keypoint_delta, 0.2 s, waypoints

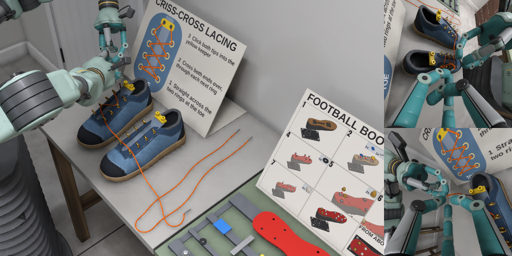R -235 803 1077, 10 42 90, -4 91 -42, 11, tips 0 -13 147, 12 7 147, -12 7 147. L -232 816 1133, 10 64 -76, -15 -74 -65, 9, tips 0 -28 103, 5 0 145, -5 0 145. Base. Camera 1000, 0 70 72, 100 0 0

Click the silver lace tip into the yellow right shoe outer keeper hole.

R500500500500504498500496502t500500500i500500500m500500500 L500500500502491493503501500t500500500i487500493m514501491 B500500500
